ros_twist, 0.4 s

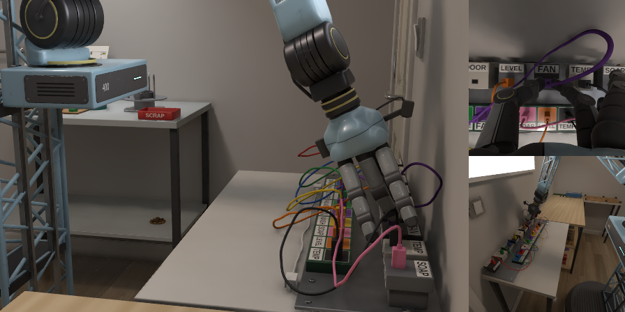R 759 -297 92, 47 -3 -88, -5 -100 0, 7, tips 0 -14 175, 30 117 163, 0 16 178, -30 117 163. Base. Camera 673 -1274 394, -17 96 -22, 98 18 0

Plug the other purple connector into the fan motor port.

twist: {linear: {x: 0.003, y: 0.002, z: -0.031}, angular: {x: 0.00, y: 0.00, z: 0.00}}
gripper: {position: 0.000}
thumb: {thumb_x: 0.000, thumb_y: 0.000, thumb_z: 0.000}
index: {index_x: 0.000, index_y: -0.022, index_z: 0.015}
middle: {middle_x: 0.000, middle_y: 0.000, middle_z: 0.000}
ring: {ring_x: 0.000, ring_y: -0.022, ring_z: 0.015}
cmd_vel: {linear: {x: 0.000, y: 0.000}, angular: {z: 0.000}}
